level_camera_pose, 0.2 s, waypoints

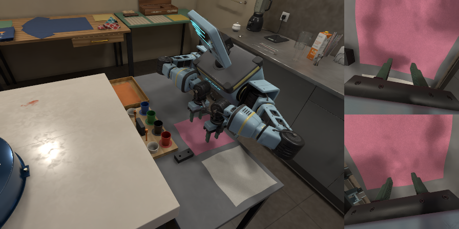R 193 768 881, -1 100 1, -88 0 -48, 51. L 265 768 729, 1 100 0, 88 -1 48, 49. Base. Camera 1604, 5 65 76, 100 -7 0
R548692470499600501412500452051 L566692432501600500588499548049 B500500500

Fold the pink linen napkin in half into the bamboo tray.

R548695470499600501412500452051 L566695432501600500588499548049
